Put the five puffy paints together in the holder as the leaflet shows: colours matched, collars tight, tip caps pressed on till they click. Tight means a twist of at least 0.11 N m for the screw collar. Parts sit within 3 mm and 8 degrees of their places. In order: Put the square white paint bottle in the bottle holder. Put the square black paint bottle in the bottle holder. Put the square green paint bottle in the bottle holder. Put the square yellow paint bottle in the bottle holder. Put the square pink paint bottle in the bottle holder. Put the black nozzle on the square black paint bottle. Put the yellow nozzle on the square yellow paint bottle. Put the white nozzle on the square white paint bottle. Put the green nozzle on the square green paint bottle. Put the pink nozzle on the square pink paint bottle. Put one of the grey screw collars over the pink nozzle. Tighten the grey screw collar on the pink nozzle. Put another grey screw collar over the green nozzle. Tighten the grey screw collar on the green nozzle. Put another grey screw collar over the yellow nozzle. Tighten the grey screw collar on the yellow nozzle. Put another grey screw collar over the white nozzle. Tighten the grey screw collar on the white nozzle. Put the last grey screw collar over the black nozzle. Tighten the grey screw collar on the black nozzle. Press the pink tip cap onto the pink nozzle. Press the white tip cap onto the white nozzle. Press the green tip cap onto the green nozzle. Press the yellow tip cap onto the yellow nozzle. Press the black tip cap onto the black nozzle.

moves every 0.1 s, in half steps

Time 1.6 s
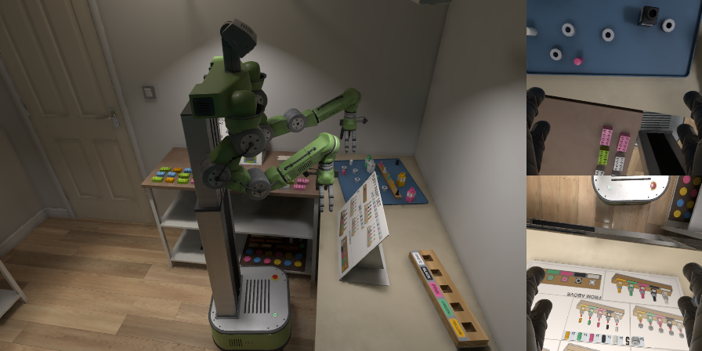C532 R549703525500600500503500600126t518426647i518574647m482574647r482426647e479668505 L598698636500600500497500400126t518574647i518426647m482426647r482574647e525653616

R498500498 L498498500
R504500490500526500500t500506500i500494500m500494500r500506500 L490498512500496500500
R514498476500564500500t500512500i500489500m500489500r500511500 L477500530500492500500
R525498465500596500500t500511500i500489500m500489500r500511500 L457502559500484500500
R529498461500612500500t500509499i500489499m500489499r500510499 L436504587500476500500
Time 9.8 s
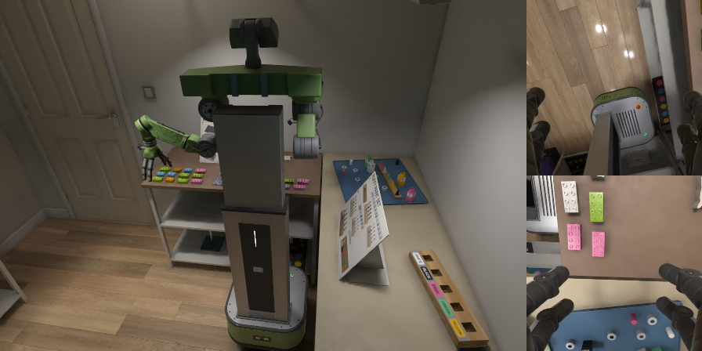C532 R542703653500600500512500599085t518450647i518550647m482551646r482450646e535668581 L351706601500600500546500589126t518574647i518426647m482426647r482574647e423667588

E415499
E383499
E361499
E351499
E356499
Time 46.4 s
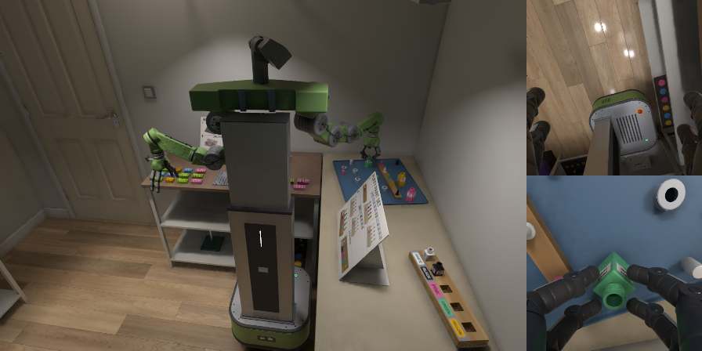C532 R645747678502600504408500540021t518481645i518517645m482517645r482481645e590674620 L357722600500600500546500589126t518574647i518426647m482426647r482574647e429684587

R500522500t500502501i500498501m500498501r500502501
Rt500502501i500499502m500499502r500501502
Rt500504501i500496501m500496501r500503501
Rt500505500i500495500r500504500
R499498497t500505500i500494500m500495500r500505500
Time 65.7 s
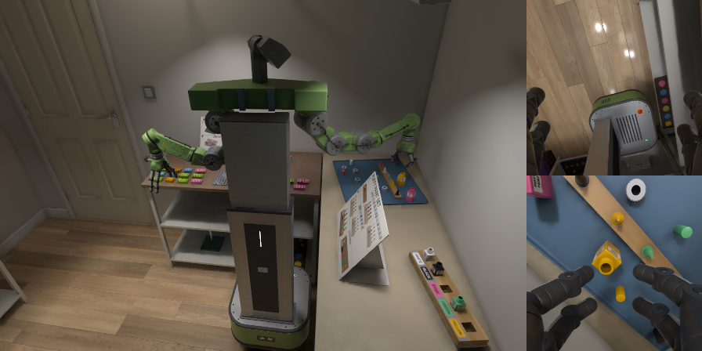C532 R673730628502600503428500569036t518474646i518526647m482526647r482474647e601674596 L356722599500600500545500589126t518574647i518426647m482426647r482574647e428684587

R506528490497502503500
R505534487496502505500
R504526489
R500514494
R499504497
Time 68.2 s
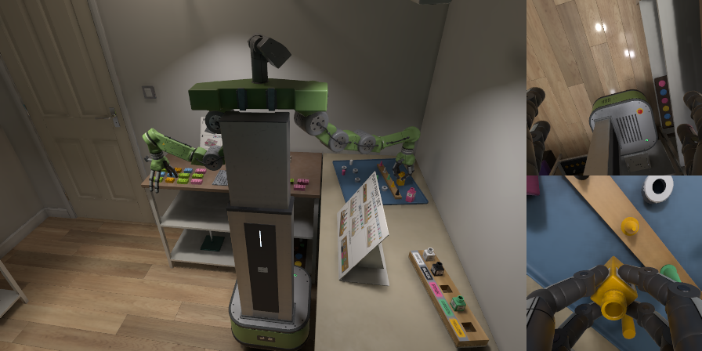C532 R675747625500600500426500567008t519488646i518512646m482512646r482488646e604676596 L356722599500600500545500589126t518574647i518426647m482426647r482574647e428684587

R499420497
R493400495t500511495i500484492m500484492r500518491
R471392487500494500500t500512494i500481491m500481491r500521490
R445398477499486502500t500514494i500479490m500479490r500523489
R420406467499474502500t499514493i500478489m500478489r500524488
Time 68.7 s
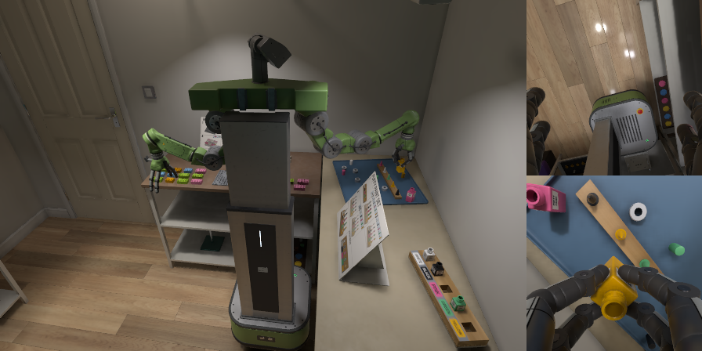C532 R668722622501600500422500562007t519489645i518511646m482512646r482489646e599675594 L356722599500600500545500589126t518574647i518426647m482426647r482574647e428684587

R410410461499464502500
R408420460499464504500
R419432465499470504500
R439450474499480504500
R462468483499490504500
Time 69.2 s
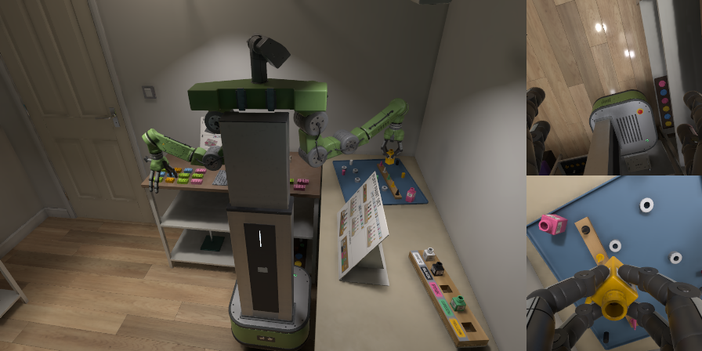C532 R648705614502600501409501541007t519489645i518511646m482512646r482489646e582670587 L356722599500600500545500589126t518574647i518426647m482426647r482574647e428684587

R482486491
R495496496497498503500
hold
hold
hold
hold
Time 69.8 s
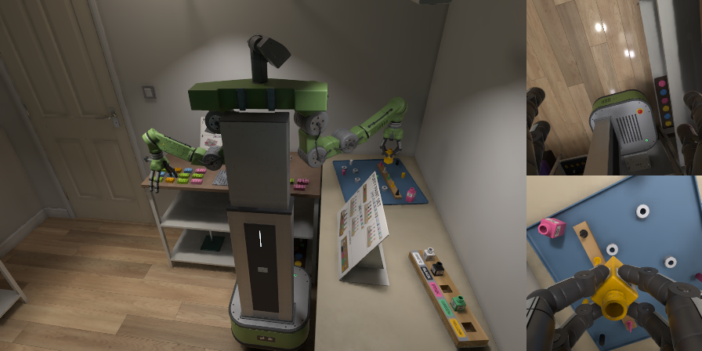C532 R647704614500600499408500540007t519489645i518511646m482512646r482489646e580668586 L356722599500600500545500589126t518574647i518426647m482426647r482574647e428684587

R497498497
R497500497
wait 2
R498498499
hold
B497500498
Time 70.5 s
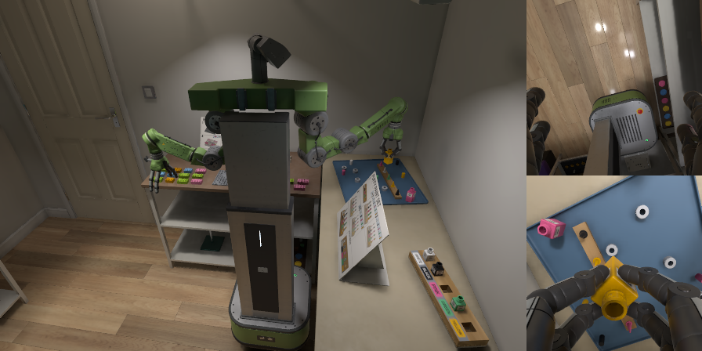C532 R647705614500600499408500540007t519489645i518511646m482512646r482489646e580668586 L356722599500600500545500589126t518574647i518426647m482426647r482574647e428684587

B489498492
B477497483
B464496474
B453495466
B444493460
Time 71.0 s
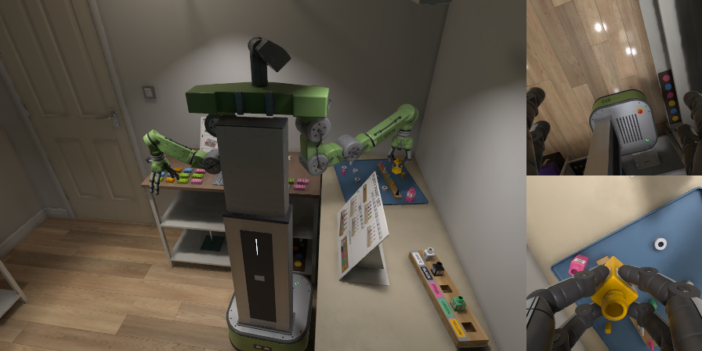C532 R650705584500600499412500548007t519489645i518511646m482512646r482489646e581668566 L359722594500600500553500585126t518574647i518426647m482426647r482574647e429684578

R498496493502500501500 B438493455
B434493453
B433494452
B435494453
B440494455
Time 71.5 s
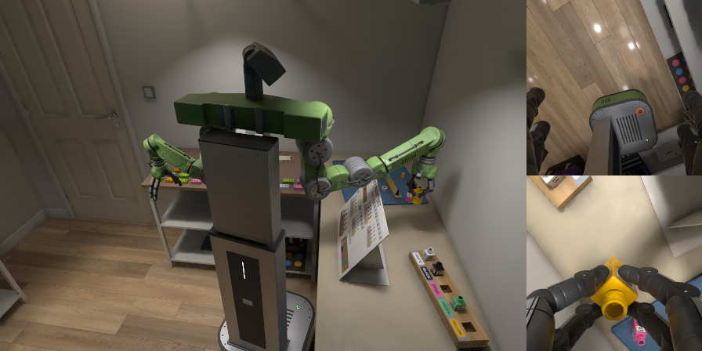C532 R649704523499600500421499562007t519489645i518511646m482512646r482489646e578668517 L363722581500600501566500575126t518574647i518426647m482426647r482574647e430684554

L496502501 B446494460
B455495467
B465496475
Rt499513494i501478489m501478488r501523488 B478497484
B490499493
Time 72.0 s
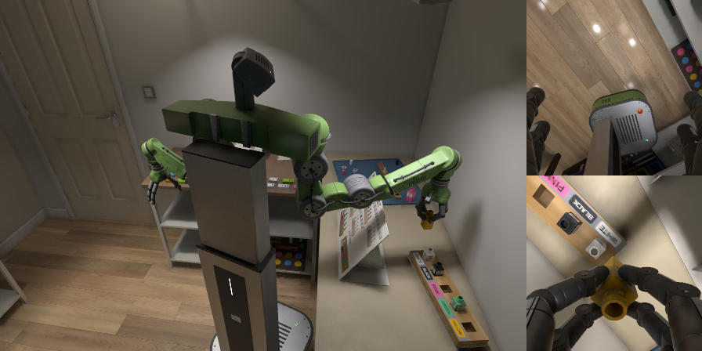C532 R643704488500600501427499569007t519489645i518511646m482511646r482489646e571668486 L364722573500600501573499569126t518574647i518426647m482426647r482574647e428684539

hold
hold
R500500504
hold
hold
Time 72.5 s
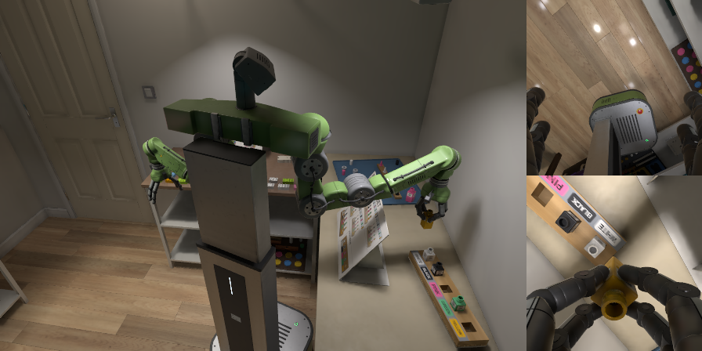C532 R643705490499600500427500569007t519489645i518511646m482511646r482489646e571668486 L365722574500600500573500569126t518574647i518426647m482426647r482574647e428684538

hold
hold
hold
hold
R498478500
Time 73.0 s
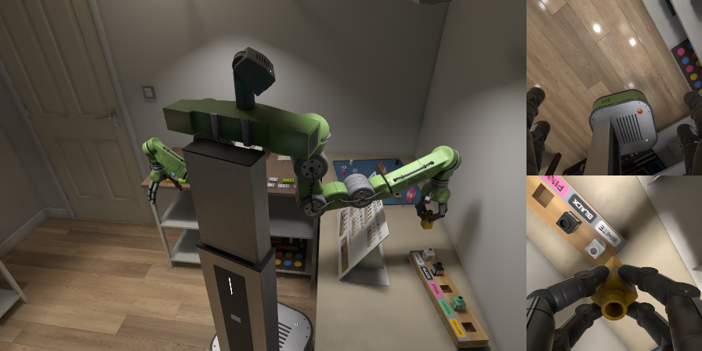C532 R643705490499600500427500569007t519489645i518511646m482511646r482489646e571668486 L364722574500600500573500569126t518574647i518426647m482426647r482574647e428684538

R498458496i501478489m501478489r501523489
R500452480
R501462460i501478489m501478489r501523489
R506476422i501478489m501478489r501523489
R510486390i501478489m501478489r501523489
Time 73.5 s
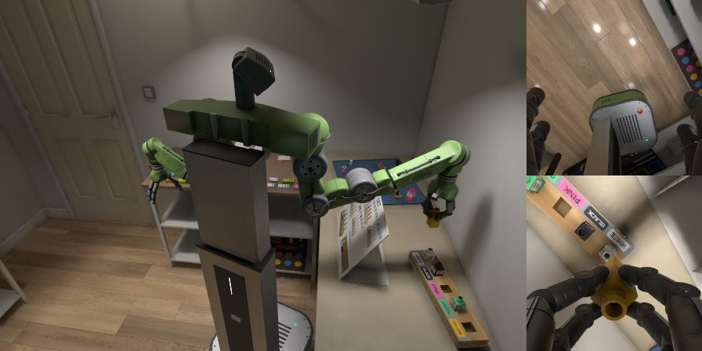C532 R644695479500600500427500569007t519489645i518511646m482511646r482489646e572660483 L364722574500600500573500569126t518574647i518426647m482426647r482574647e428684538

R513494370i501478489m501478489r501523489
R513496362i501478489m501478489r501523489
R511498360498502500500i501478489m501478489r501523489
R511498360i501478489m501478489r501523489
R511498362i501478489m501478489r501523489
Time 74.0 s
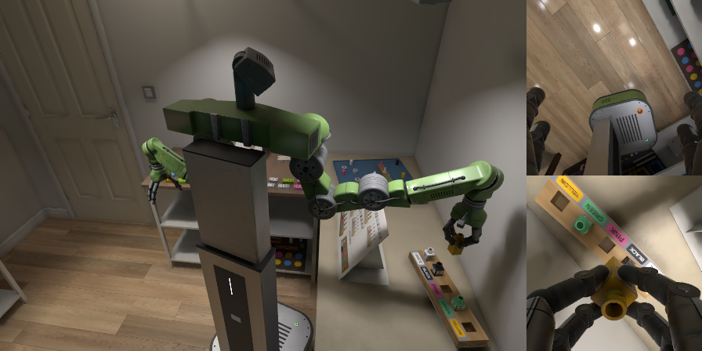C532 R647695443498600500428499569007t519489645i518511646m482511646r482489646e578657468 L364722574500600501573500569126t518574647i518426647m482426647r482574647e428684538

R513498362i501478489m501478489r501523489
R513508364498502500500i501478489m501478489r501523489
R511524368i501478489m501478489r501523489
R509554388i501478489m501478489r501523489
R506582416i501478489m501478489r501523489
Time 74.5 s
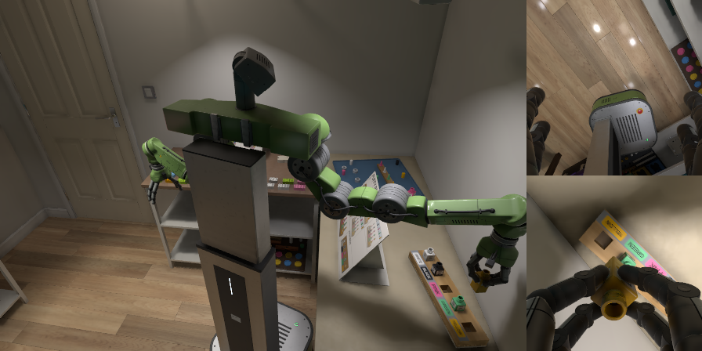C532 R650703411497600501428497570007t519489645i518511646m482511646r482489646e586655450 L364722573500600501573500569126t518574647i518426647m482426647r482574647e428684538

R503612452i501478489m501478489r501523489
R500626480496500496500i501478489m501478489r502523489
R500628498i502478489m502478489r502523489
R500614504i502478489m502478489r502523489
R500584504i502478489m502478488r502523488
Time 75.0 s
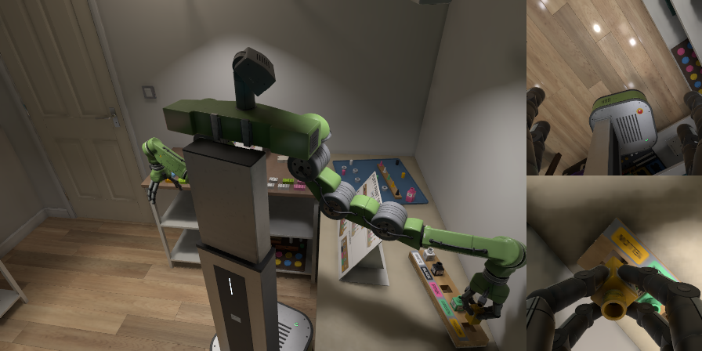C532 R650733407498600500428499570007t519489645i518511646m482511646r482489646e586670447 L364722574500600500573500569126t518574647i518426647m482426647r482574647e428684538

R500554502i502478489m502478488r502523488
R500524502i502478489m502478489r502523489
Ri502478489m502478489r502523489
Ri502478489m502478489r502523489
Ri502478489m502478489r502523489
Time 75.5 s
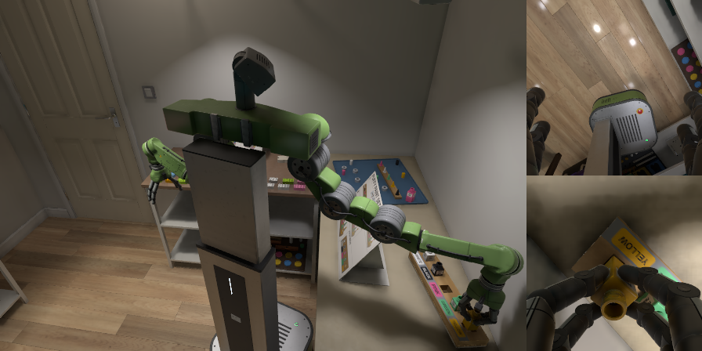C532 R650738407499600499428500570007t519488645i518511646m482511646r482489646e585674447 L364722574500600501573500569126t518574647i518426647m482426647r482574647e428684538

Ri502478489m502478489r502523489
Ri502478489m502478488r502523488
R500498502i502478489m502478488r502523488
Ri502478489m502478489r502523489
R500498504i502478489m502478489r502523489
Ri502478489m502478489r502523489
Ri502478489m502478489r502523489
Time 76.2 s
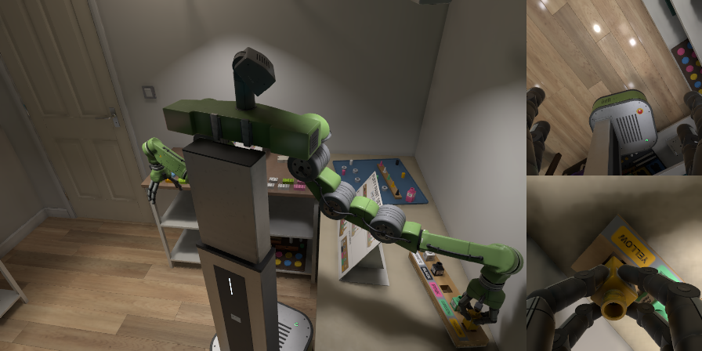C532 R650738407499600499428500570007t519488645i518511646m482511646r482489646e585674448 L364722574500600501573500569126t518574647i518426647m482426647r482574647e428684538

R498498500i502478489m502478488r502523488
Ri502478489m502478488r502523488
R496500498502498496500i502478489m502478488r502523488
R494504498i502478489m502478489r502523489
R494508498502500498500i502478489m502478489r502523489
R498508500i502478489m502478489r502523489
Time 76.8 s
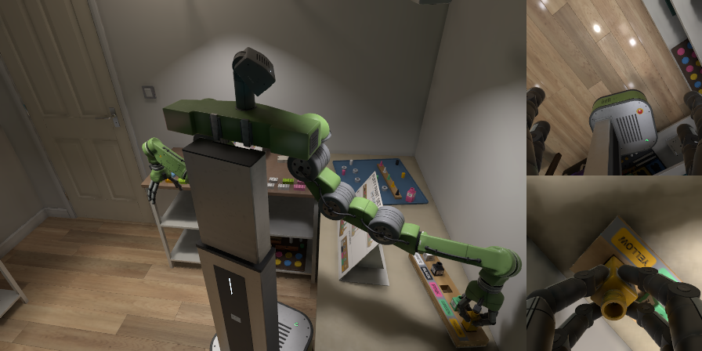C532 R650739407500600500428500569007t519488645i518511646m482511646r482489646e584675447 L364722574500600501573500569126t518574647i518426647m482426647r482574647e428684538

R498510500i502478489m502478489r502523489
R498510500i502478489m502478488r502523488
R498510500i502478489m502478489r502523488
R498510500i502478489m502478489r502523489
R498510502i502478489m502478489r502523489
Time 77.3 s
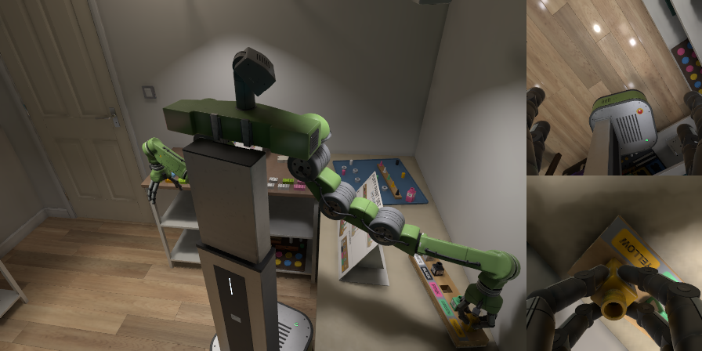C532 R650742407500600501428500569007t519489645i518511646m482511646r482489646e584675447 L364722574500600501573500569126t518574647i518426647m482426647r482574647e428684538

R498510502i502478489m502478489r502523489
R498510500i502478489m502478489r502523489
R498510500i502478489m502478489r502523489
R498510500i502478489m502478489r502523489
R498510502i502478489m502478489r502523488
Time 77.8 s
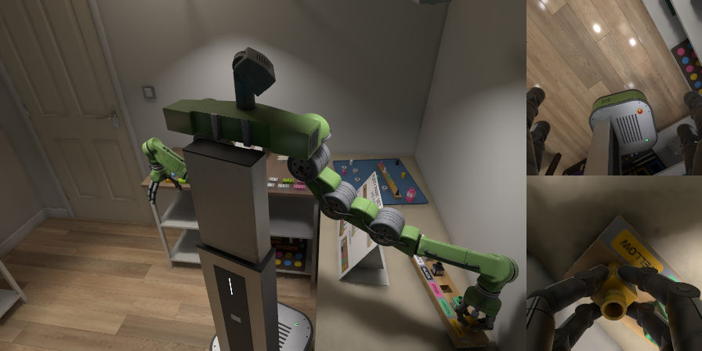C532 R650746407500600501428500570007t519489645i518511646m482511646r482489646e585676447 L364722574500600501573500569126t518574647i518426647m482426647r482574647e428684538

R498508500i502478489m502478489r502523488
R498506500i502478489m502478489r502523489
Ri502478489m502478489r502523489
Ri502478489m502478489r502523489
Ri502478489m502478489r502523488
R498500500i502478489m502478489r502523488
Rt499507497i501488495m501488495r501512495
R498498500t500499500i500499500m500499500r500500501
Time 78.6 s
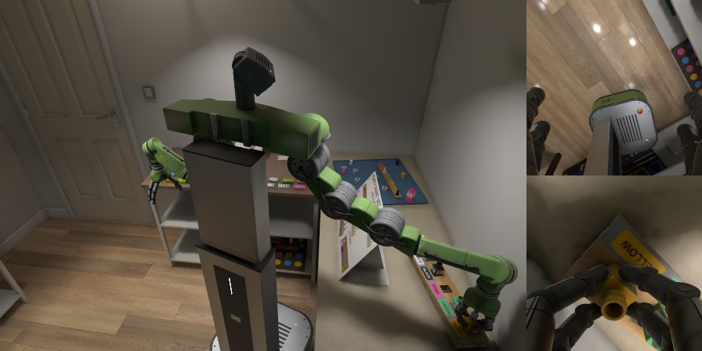C532 R650747407500600501428500570009t519488646i518512646m482512646r482488646e585676447 L364722574500600501573500569126t518574647i518426647m482426647r482574647e428684538

Ri500501500m500501500r500499500
R498496500t500499500i500501500m500501500r500499500
Rt500498499i500502499m500502499r500499499
Rt500497500i500502500m500502500r500498500
Rt500491500i500509500m500509500r500491500
Rt500492501i500510500m500510500r500489500
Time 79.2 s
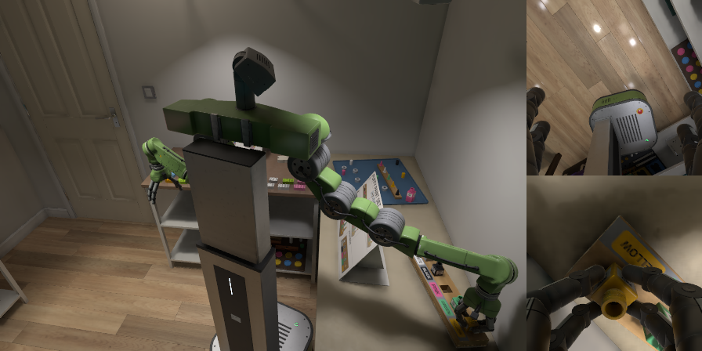C532 R650747406500600500428500570017t519483646i518516646m482516646r482484647e585676447 L364722574500600501573500569126t518574647i518426647m482426647r482574647e428684538

Rt500495501i500508500m500508500r500492500
R498498502i500503501m500503501r500497500
R498486502
R498464502i500499500r500501500
R498432500m500499500
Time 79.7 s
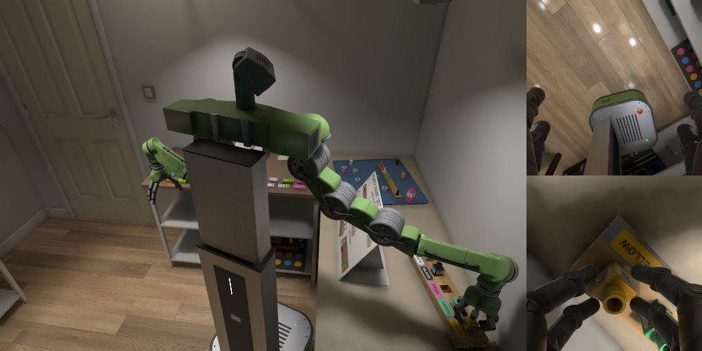C532 R650744407500600501428500570030t519478647i518523647m482523647r482477647e584676447 L364722574500600501573500569126t518574647i518426647m482426647r482574647e428684538

R498398500
R498374502
R500364504
R500372518t500496500i500504500m500503500r500496500
R503386542
